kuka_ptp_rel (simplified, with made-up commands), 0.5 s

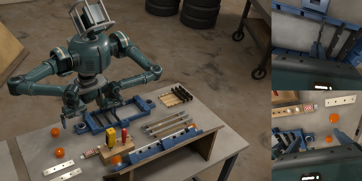R joints 100 70 -91 114 -84 95 -135, 401 -316 202, 0 1 -100, 0 -100 -1, 110. L joints 73 16 -94 113 73 -89 92, 315 -5 48, -1 0 -100, -10 -99 0, 4. Torso joints 443. Base. Camera 1432 -777 1296, -60 51 -61, 60 80 7

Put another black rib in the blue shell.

L: PTP_REL {A1 -0.87, A2 -0.03, A3 -0.83, A4 -0.64, A5 -1.17, A6 0.80, A7 -0.31}
L: GRIP(0.2)
